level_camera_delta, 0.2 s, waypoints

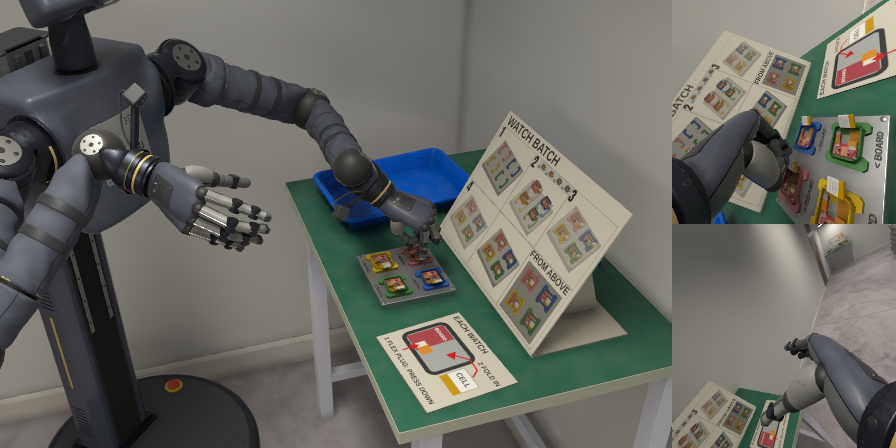R -136 539 898, 89 38 27, 31 -5 -95, 96, tips 15 -12 123, 21 106 124, 4 106 125, -13 107 122, -28 104 102. L 141 876 1242, 29 95 8, -84 21 50, 0, tips 21 -44 80, 18 -48 125, 6 -43 74, -10 -40 66, -22 -38 60. Base. Camera 933, -2 54 84, 100 4 0

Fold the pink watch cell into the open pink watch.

R500500500 L500519501500500500500t500500500i500500500m500500500r500500501l500500500 B500500500
